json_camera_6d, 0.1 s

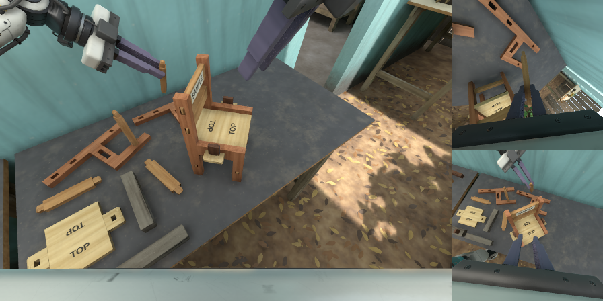R 45 -134 293, -32 25 91, 72 -56 41, 28. L -187 -226 527, 67 17 73, 2 -98 21, 16. Base. Head 0 54. Camera 524, 0 -58 -81
{"right": {"position": [0.045, -0.134, 0.293], "rotation": [-0.617, -0.787, -0.001, 0.717, -0.562, 0.412], "gripper": 0.028}, "left": {"position": [-0.187, -0.226, 0.527], "rotation": [-0.744, 0.128, 0.655, 0.018, -0.977, 0.211], "gripper": 0.016}, "base": [0.000, 0.000, 0.000], "head": [0.000, 0.948]}

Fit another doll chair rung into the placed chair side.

{"right": {"position": [0.045, -0.134, 0.293], "rotation": [-0.616, -0.787, 0.002, 0.719, -0.561, 0.410], "gripper": 0.028}, "left": {"position": [-0.232, -0.215, 0.531], "rotation": [-0.719, 0.328, 0.613, -0.203, -0.942, 0.266], "gripper": 0.000}, "base": [0.000, 0.000, 0.000], "head": [-0.001, 0.947]}
